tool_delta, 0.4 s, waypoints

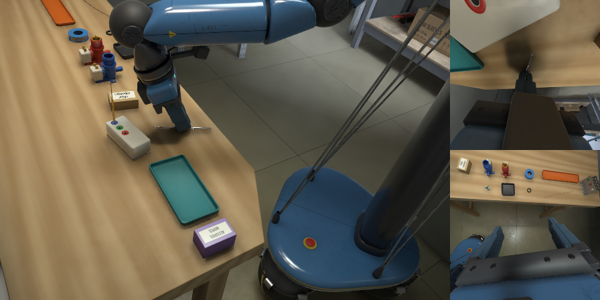R -36 267 1028, -51 85 -16, -65 -25 72, 94. L -22 493 593, 40 92 6, -15 0 99, 3. Camera 514, 9 68 73, 99 -13 0

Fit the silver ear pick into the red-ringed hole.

R500500500 L485500472500519500497
